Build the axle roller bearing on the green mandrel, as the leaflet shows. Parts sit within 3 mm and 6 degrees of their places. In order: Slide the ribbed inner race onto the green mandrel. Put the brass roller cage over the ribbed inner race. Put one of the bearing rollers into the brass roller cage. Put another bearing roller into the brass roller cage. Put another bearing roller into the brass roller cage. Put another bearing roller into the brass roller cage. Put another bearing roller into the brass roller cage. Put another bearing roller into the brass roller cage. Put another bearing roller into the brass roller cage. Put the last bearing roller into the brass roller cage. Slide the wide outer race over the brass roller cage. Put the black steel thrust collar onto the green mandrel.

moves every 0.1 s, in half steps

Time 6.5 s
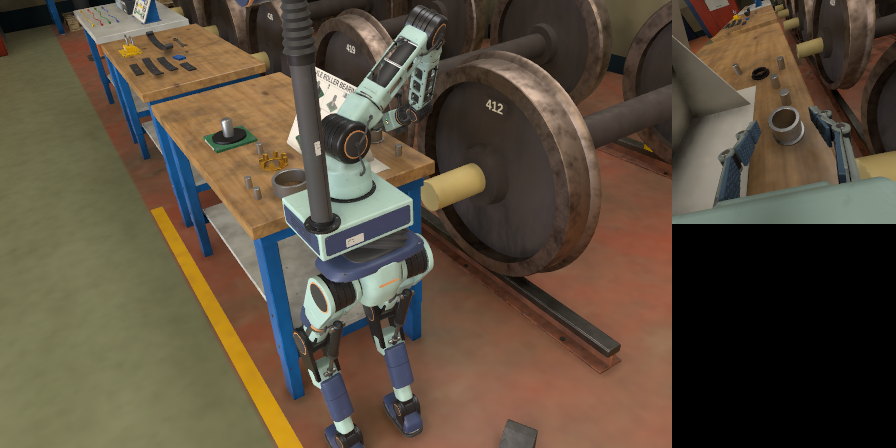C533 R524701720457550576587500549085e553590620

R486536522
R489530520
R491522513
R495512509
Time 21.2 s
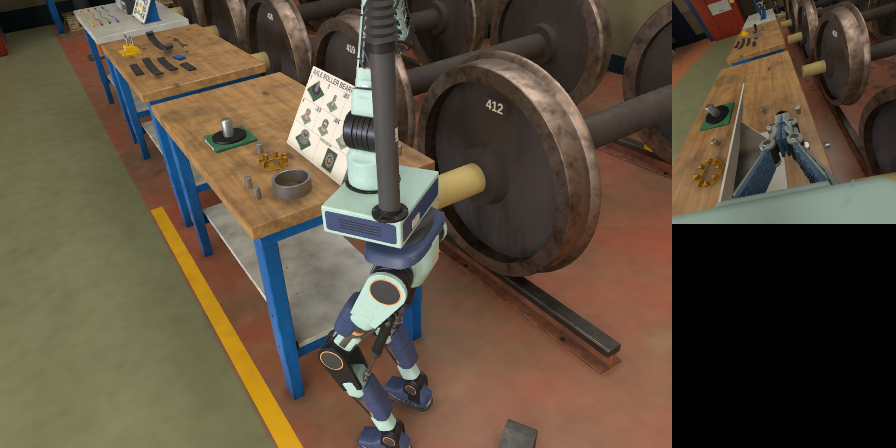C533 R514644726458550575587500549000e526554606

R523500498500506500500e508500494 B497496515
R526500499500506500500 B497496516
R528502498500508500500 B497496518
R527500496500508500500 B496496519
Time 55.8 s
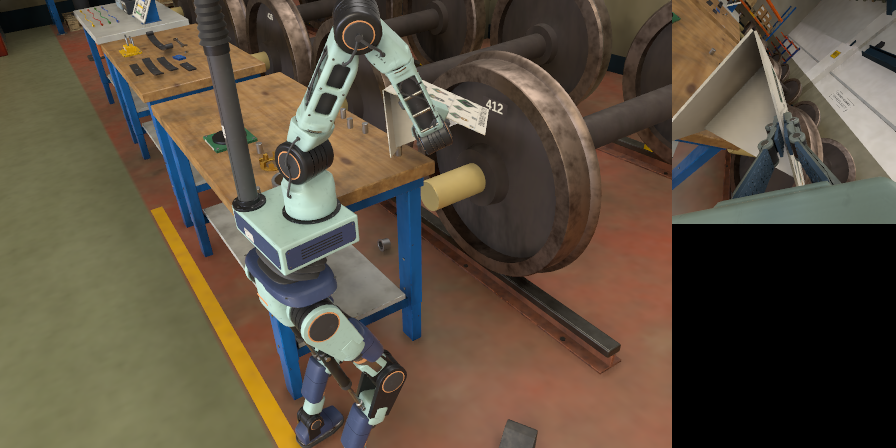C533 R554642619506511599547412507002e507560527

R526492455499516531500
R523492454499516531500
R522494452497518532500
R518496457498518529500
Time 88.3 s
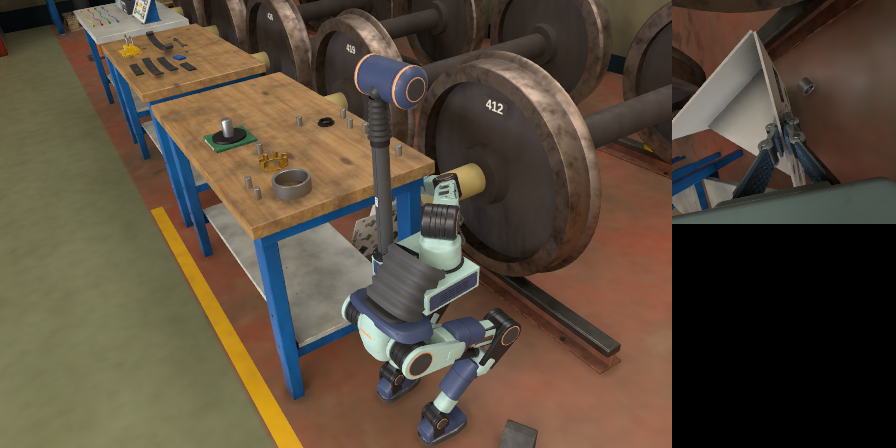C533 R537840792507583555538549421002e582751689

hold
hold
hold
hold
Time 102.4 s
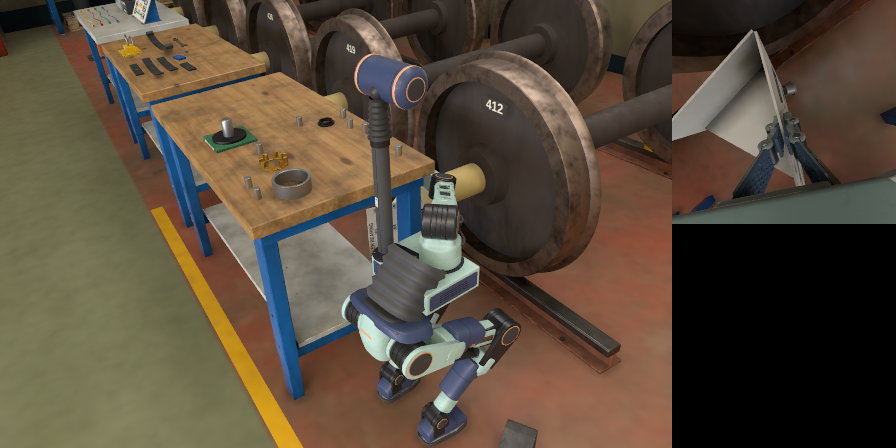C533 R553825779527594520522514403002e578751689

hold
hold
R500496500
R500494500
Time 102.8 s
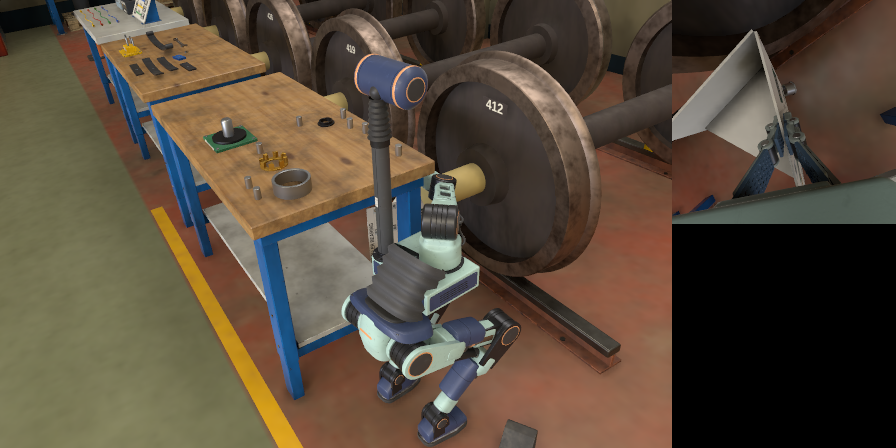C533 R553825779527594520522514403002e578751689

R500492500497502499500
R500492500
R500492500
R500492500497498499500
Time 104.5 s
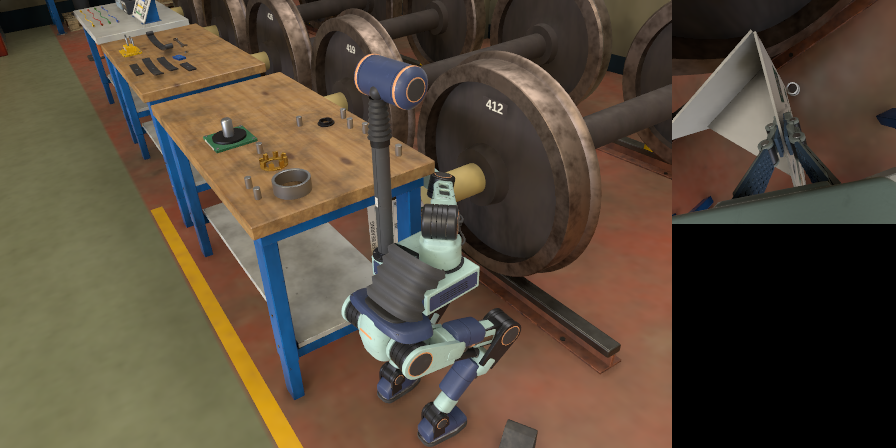C533 R555823780528594518522512403002e576750690

R509512505
R510514502
R509516500501500497500
R507514501503500497500
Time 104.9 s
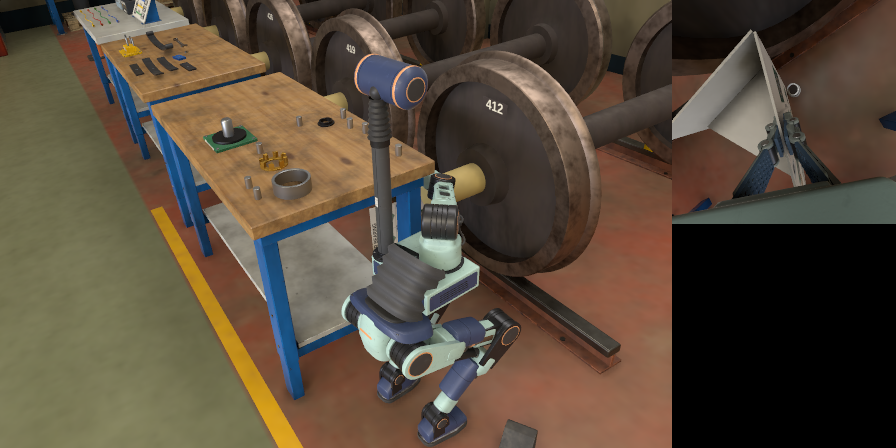C533 R557827781528594519523512403002e577751689

R505512502
R504508500
R503504501
hold
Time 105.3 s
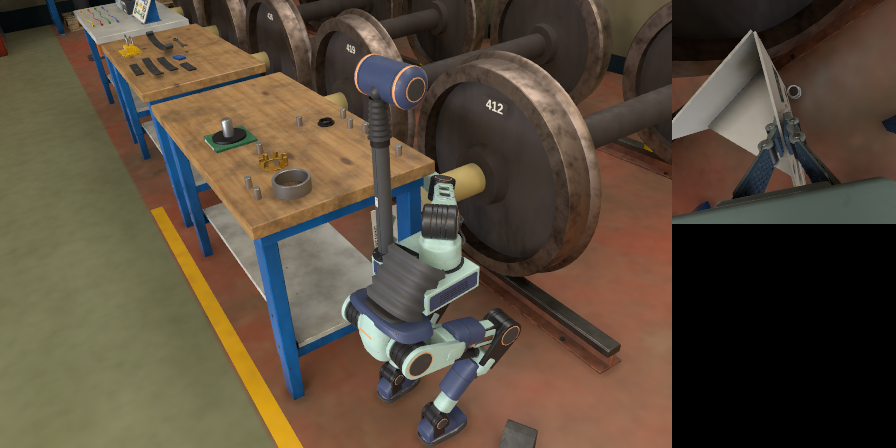C533 R558829781528594519523513404002e577752689

hold
R500498500
hold
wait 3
R501498497499498498500
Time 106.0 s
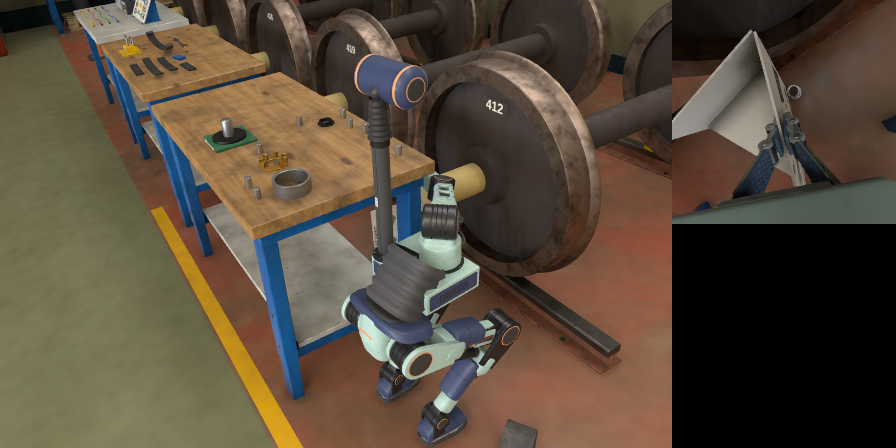C533 R558829781529594519523513404002e577752689

R501496497
R501496497498498501500
R502496495497496499500
R502498495497496499500
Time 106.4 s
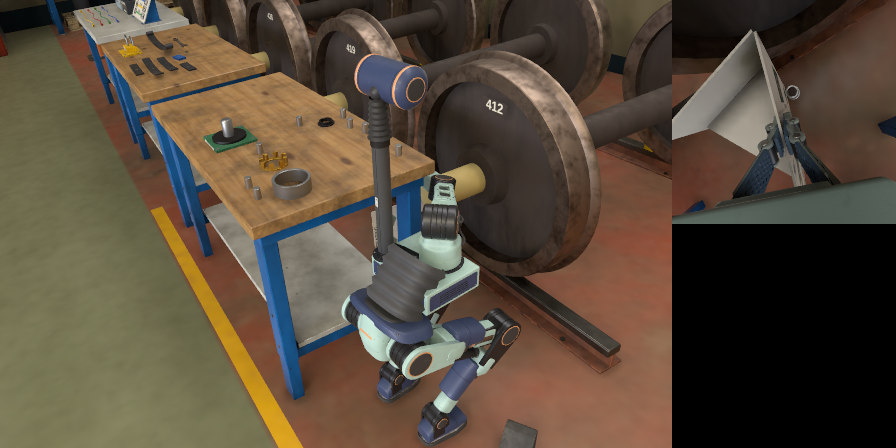C533 R558829780528594518526511404002e577752689

R502496495496498500500
R504496494493498499500
R502496495495496498500
R501498493495496498500
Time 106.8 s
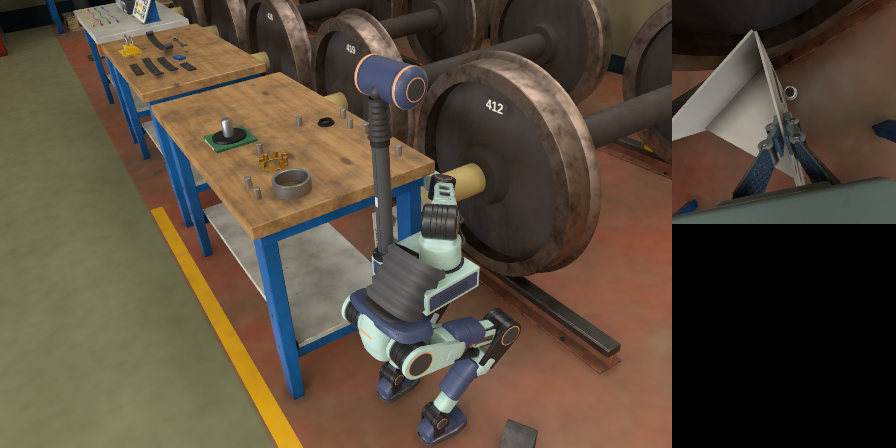C533 R559829779528594516529508405002e577751689

R502498490493498499500
R503496488490498498500
R505496487488498499500
R504498489490496498500
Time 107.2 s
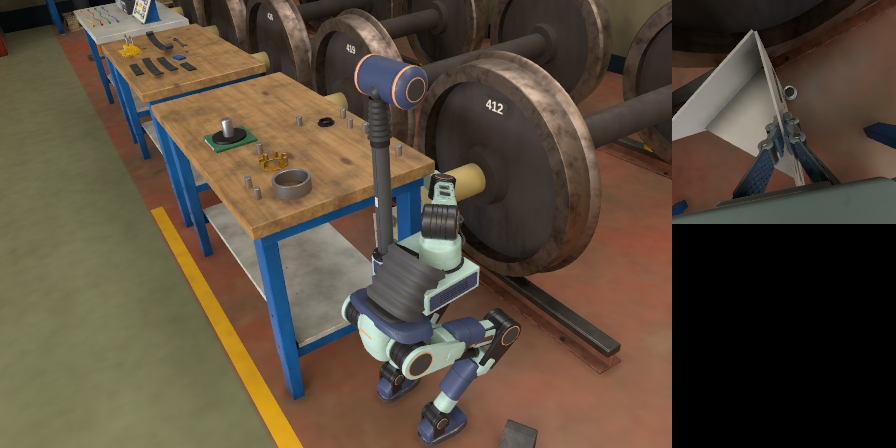C533 R559828777528595512532503405002e577751689

R502498490493496499500
R503498488493498499500
R505496487490498498500
R506498489490498498500
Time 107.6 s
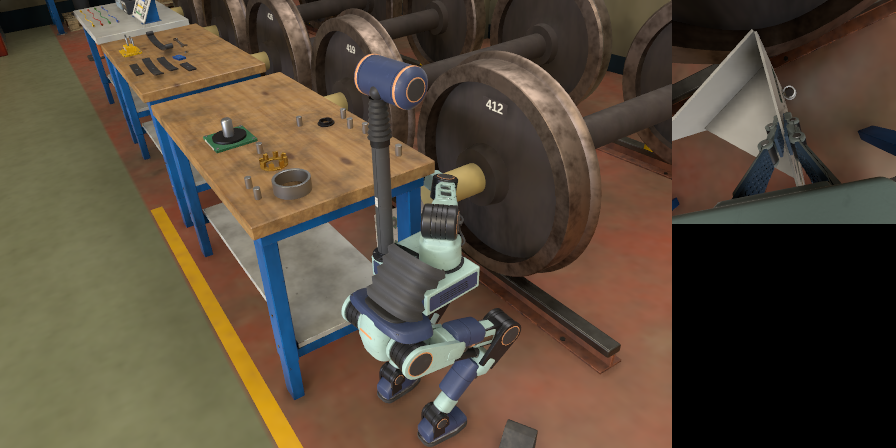C533 R560828775528595511536501407002e579751689

R506498489488500499500
R503498488488502497500
R500498487489500494500
R500498485491500495500
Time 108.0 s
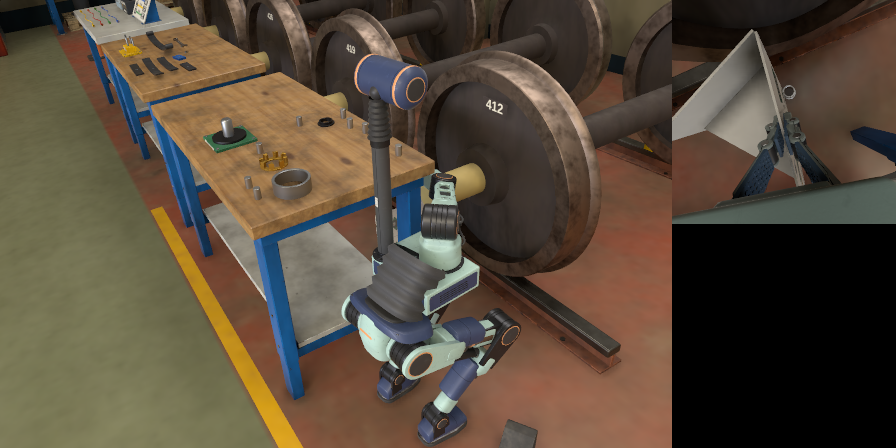C533 R560828773529595508537496407002e578750689

R503498483489500496500
R503496483
R501496484487502495500
R500496487
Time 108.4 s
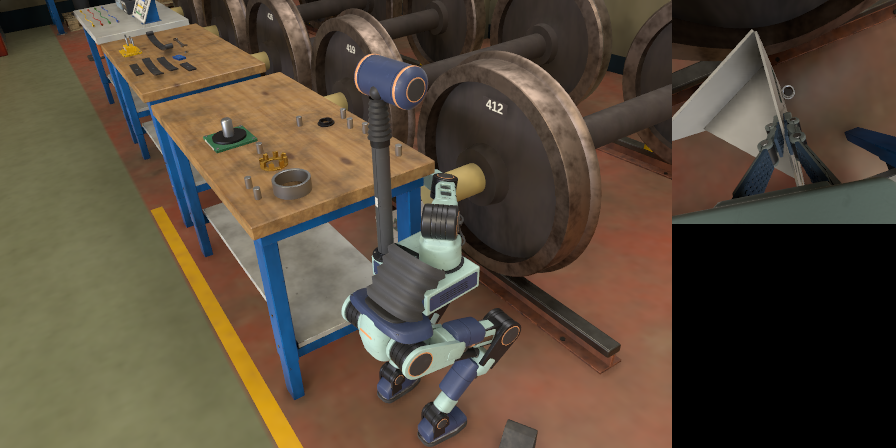C533 R561828771530595505537493407003e579750689

R500496487489502496500
R501496488489500496500
R500498491
R501498493491502495500
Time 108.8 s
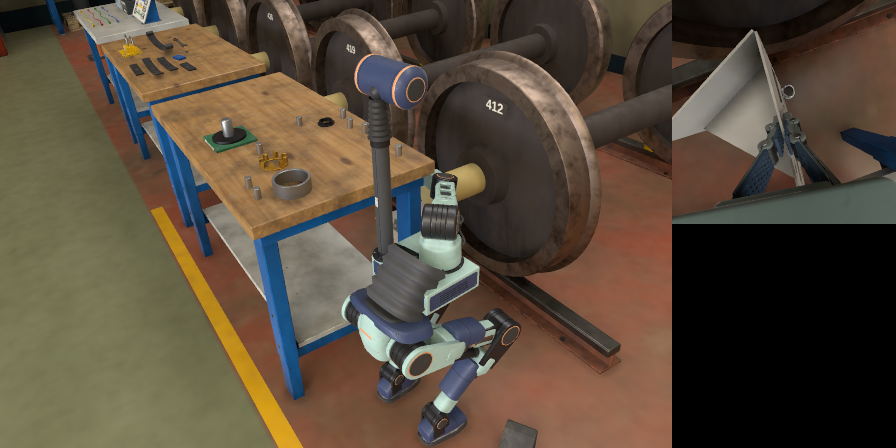C533 R561827770530595503538491408003e579750689

hold
hold
hold
hold
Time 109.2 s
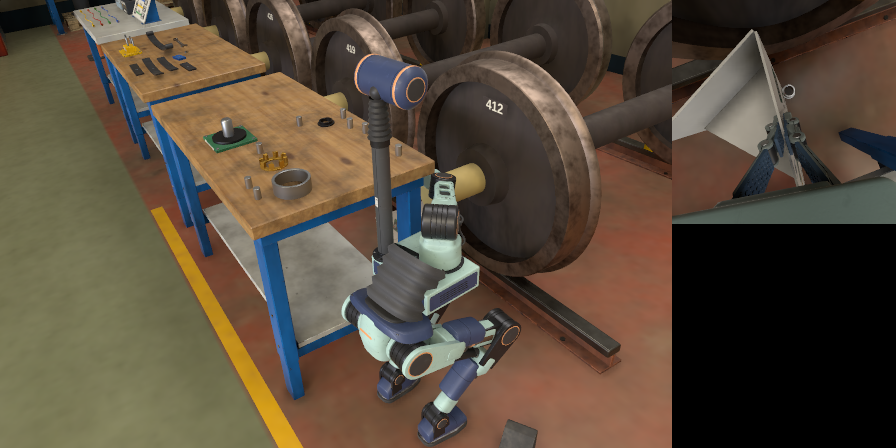C533 R561827769531595502538489408002e578750690

hold
R501494506499500498500
R501488517504498500500
R502482528510498502500
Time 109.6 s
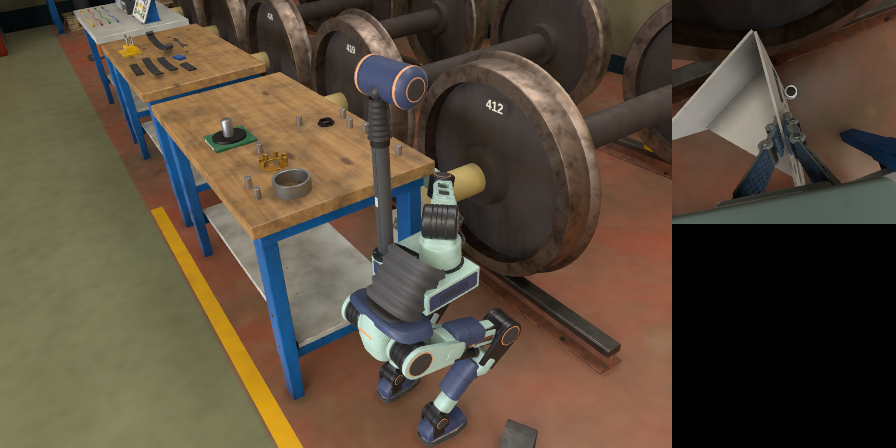C533 R561826771531595502538490408002e576749690

R502480532513496505500
R503476536516496506500
R507470539516498506500e518498496
R510464537516502506500
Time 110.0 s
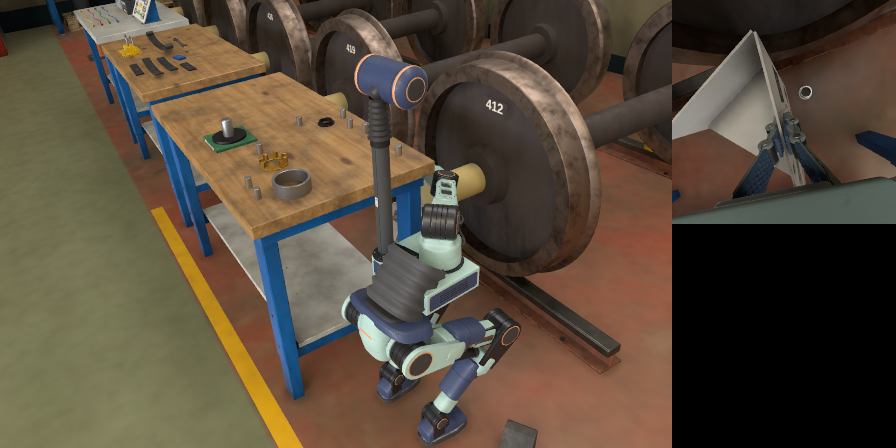C533 R562821779526595514540502408002e579748690

R513464534515506509500
R516462530515510509500
R516466521512514508500
R507472515512518508500
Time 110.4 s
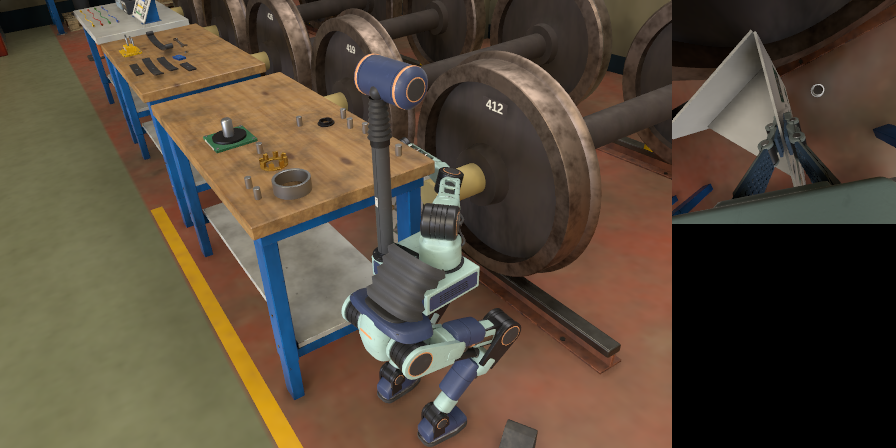C533 R565814785522595521533512406002e583745689

R498478514514518507500
R482488513517514503500
R466500513520512500500
R452516515522510499500
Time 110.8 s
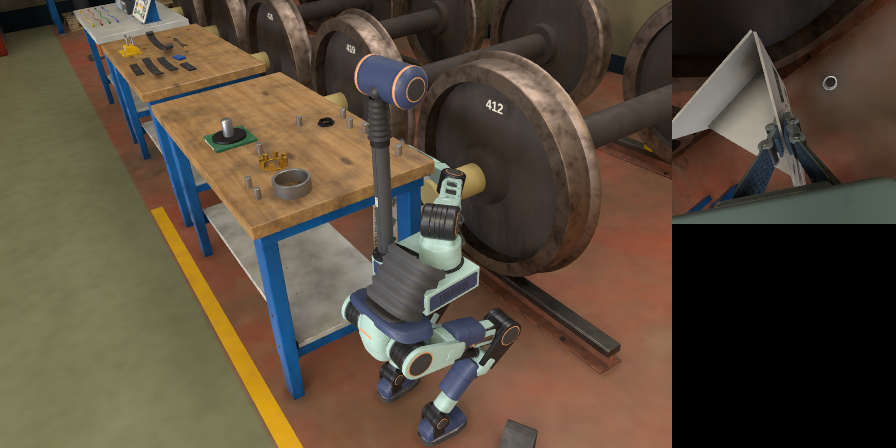C533 R560812788524592532520527406002e585746689

R446528516522508499500
R447536520523504498500
R455538521522502496500
R462536518522500494500
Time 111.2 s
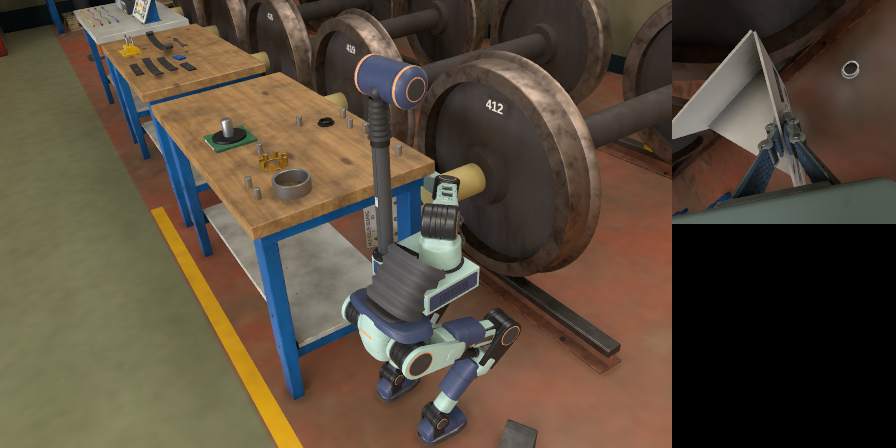C533 R549821792528585545518542411002e581752688

R470528516521494493500e493512499
R477524513518490492500e501506497
R480518509518488492500e508512494
R478516506516484492500e512506497
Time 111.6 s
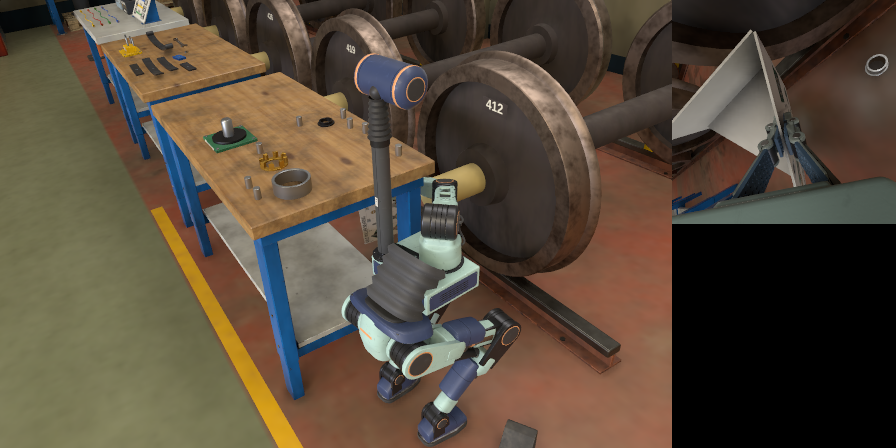C533 R544826795529575559527553420002e580755688

R482514504513484494500e514494498
R485512500514486496500e516498497
R485514496512486497500
R488516492509486496500
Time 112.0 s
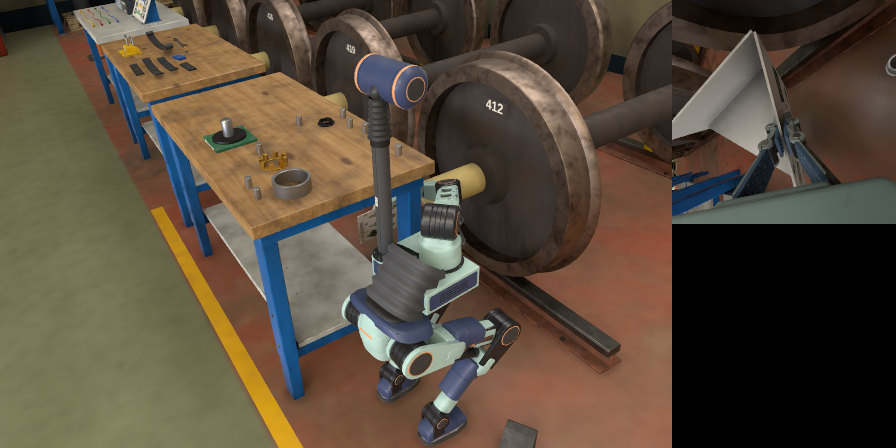C533 R541829795524569568537558427002e583755687

R490514493509486496500
R491514491510486498500
R492514488506488499500
R495514489504490500500
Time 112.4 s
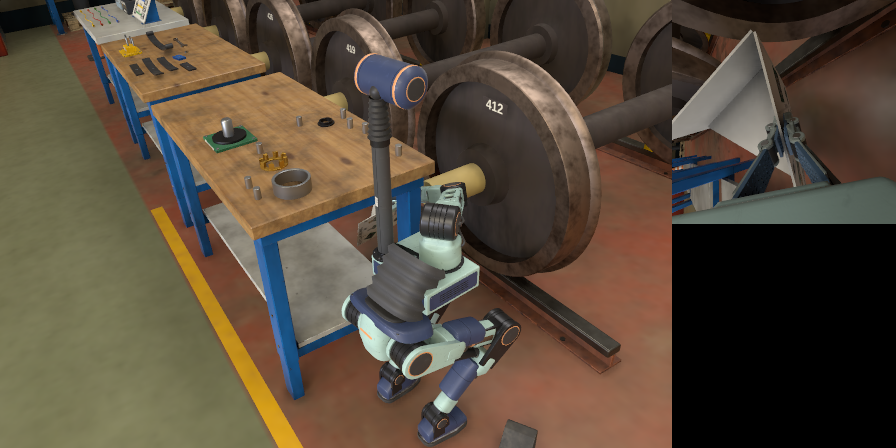C533 R539833792517565574546561435002e588758685

R496512491504492500500
R499506494504496500500
hold
hold
